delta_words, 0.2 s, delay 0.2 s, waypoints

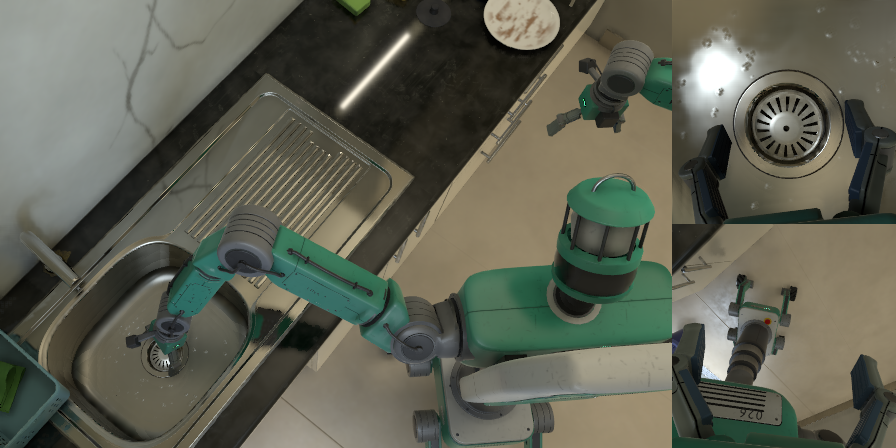R 553 1234 713, 0 100 0, 100 0 8, 116. L -349 1655 335, -30 93 -22, -59 0 80, 97. Base. Camera 2353, 4 93 37, 100 -4 0

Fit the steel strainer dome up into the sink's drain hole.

R right 0 tipaway 0 L right 10 up 86 tipaway 0 B500500500
